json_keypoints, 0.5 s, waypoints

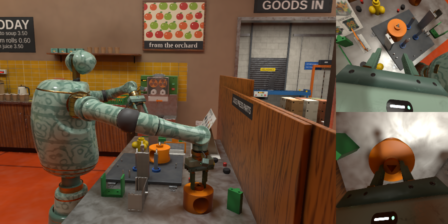R 467 -574 951, -1 -1 -100, -100 8 1, 41. L 446 91 1147, 17 -64 -75, -96 -27 0, 58. Base. Camera -40 -1369 1418, 41 90 -17, 91 -41 2
{"right": {"points": [467.7, -573.3, 1070.8, 497.0, -576.6, 950.6, 436.1, -571.8, 951.1]}, "left": {"points": [424.6, 167.0, 1236.9, 408.2, 80.2, 1146.9, 482.9, 100.9, 1146.7]}, "base": [0.0, 0.0, 0.000]}

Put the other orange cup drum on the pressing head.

{"right": {"points": [465.9, -548.7, 1178.3, 474.5, -548.8, 1058.2, 454.2, -552.5, 1058.5]}, "left": {"points": [425.0, 166.8, 1236.9, 408.6, 80.0, 1146.9, 483.3, 100.7, 1146.7]}, "base": [0.0, 0.1, 0.000]}
